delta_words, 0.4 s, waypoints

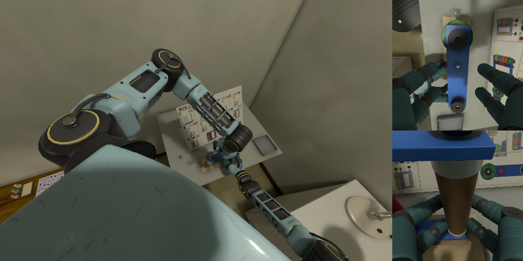R 177 715 284, -33 31 89, 94 0 34, 19, tips 19 -18 129, 19 17 130, -19 18 129, -19 -19 129. L 119 584 236, -7 98 16, -37 -18 91, 49, tips 18 33 131, 19 -32 131, -19 -32 131, -19 33 131. Base. Head 39 58. Camera 787, 0 85 53, 100 0 0

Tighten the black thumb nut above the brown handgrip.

R left 1 down 2 away 1 tipaway 0 close 15t500508497i499485494m499484494r499518493 L left 1 down 16 away 3 open 1t500500500i500500500m500500500r500500500 B500500500 E499500
